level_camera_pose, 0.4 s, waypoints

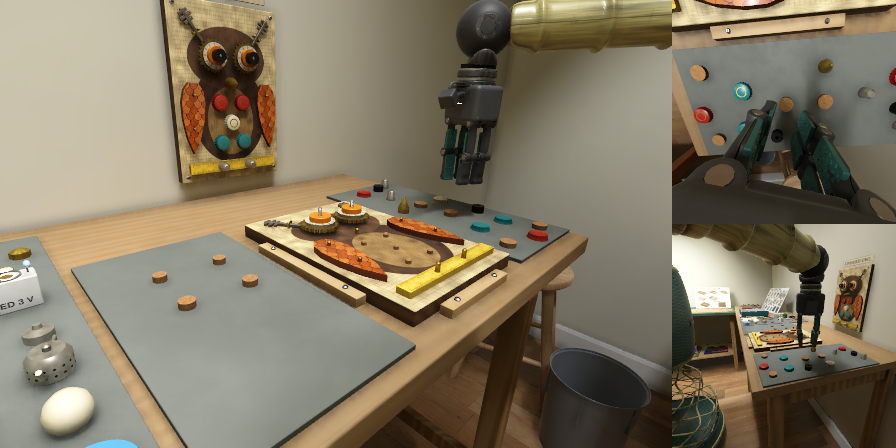R 233 139 688, -1 100 -1, -38 0 93, 31. Camera 1008, 1 34 94, 100 -3 0
R558535422499600499462500593031

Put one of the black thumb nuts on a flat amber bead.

R570538427500600500462500592031
